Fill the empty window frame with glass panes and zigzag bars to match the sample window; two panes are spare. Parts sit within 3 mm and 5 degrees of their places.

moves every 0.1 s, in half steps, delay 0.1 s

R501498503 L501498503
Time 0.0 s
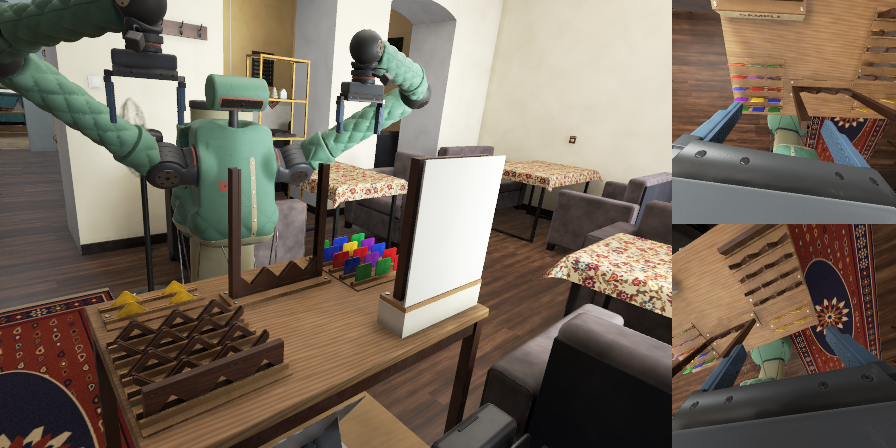C518 R409522455500600500412500453110e296491508 L518525534500600500412500453110e573493646

R501492503 L501492503
R501478503e512482493 L501478503e500484490
R499460504e512466493 L498460503e500466490
R499448504e512456493 L498450503e501458488
R498448503e513458492 L499450504e501460488
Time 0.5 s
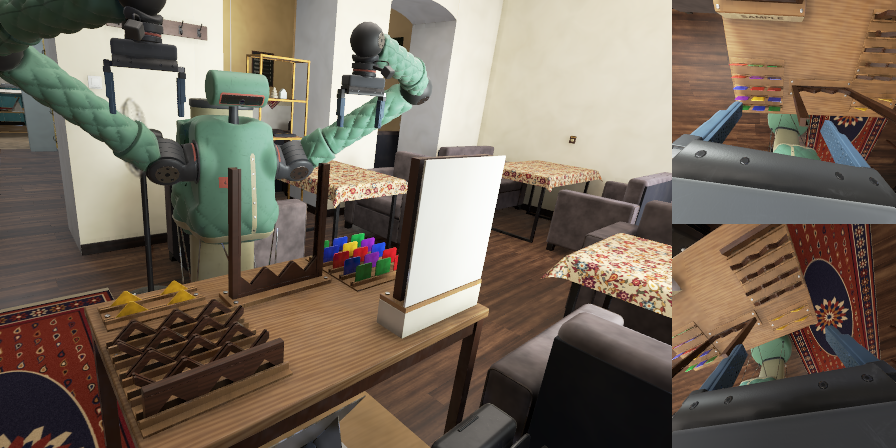C518 R409516455500600500412500453110e297488508 L518520534500600500412500453110e572489646

R501454503e513458492 L501454503e501460488
R501468503e510462490 L501466503e502464489
R501482503e508476491 Le502478489
L501496503
hold
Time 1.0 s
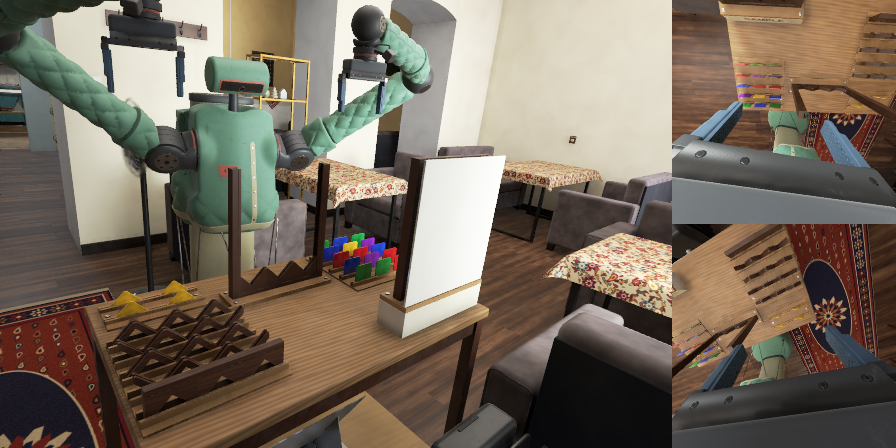C518 R409508455500600500412500453110e296478508 L518512534500600500412500453110e573479646

hold
hold
hold
B495497500
B487492501
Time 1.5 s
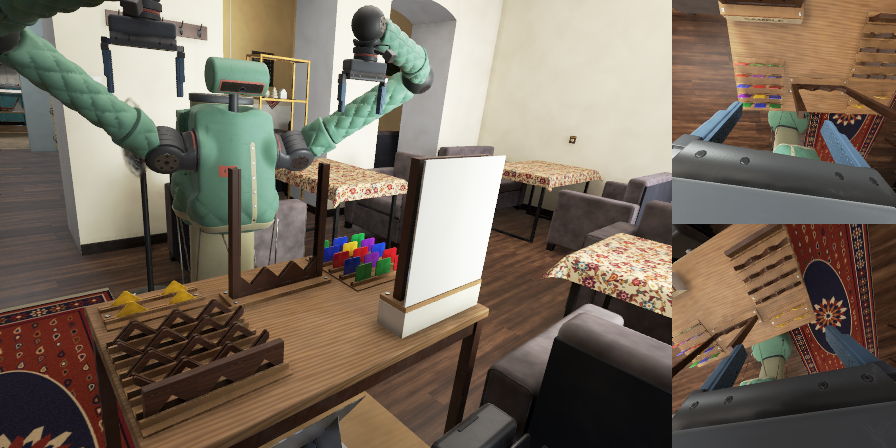C518 R409508455500600500412500453110e296478508 L518512534500600500412500453110e573479646

B479487502
B471481503
B462476503
B456473503
B450469504
